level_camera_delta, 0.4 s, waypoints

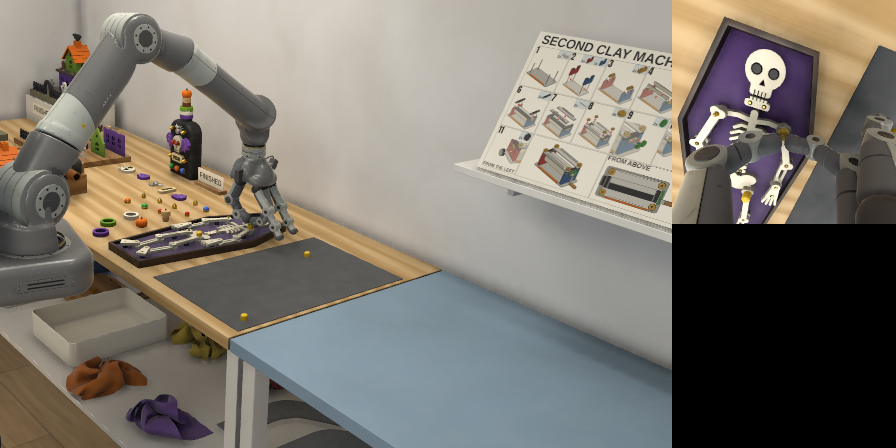R -162 745 2055, 0 100 0, 84 0 -54, 2, tips 0 -15 157, 30 111 168, 0 11 160, -30 112 167. Base. Camera 786, 3 34 94, 100 -7 0

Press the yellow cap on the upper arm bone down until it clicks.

R500507500500500500511t500495501i500514489m500506501r500513490 B500500500
